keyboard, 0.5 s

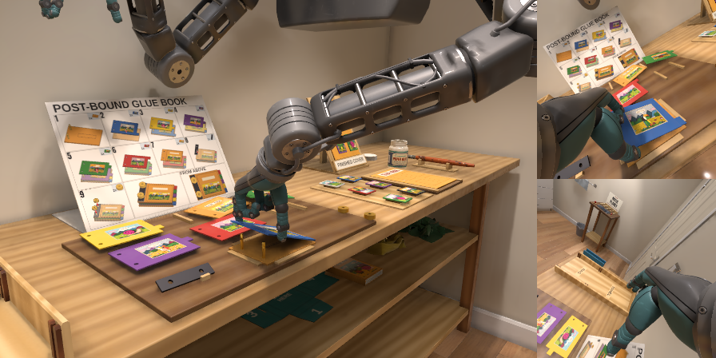R -331 -100 831, 0 100 0, -69 0 -73, 96, tips 15 -12 123, 21 106 124, 4 106 125, -13 107 122. L -2 271 725, 10 99 12, 65 3 -76, 55, tips 15 -8 124, 21 -42 64, 4 -115 125, -10 -41 66. Base. Camera 333, 0 24 97, 100 0 0

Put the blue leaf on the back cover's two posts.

L> a1 r1 s1 i11 l10 x15
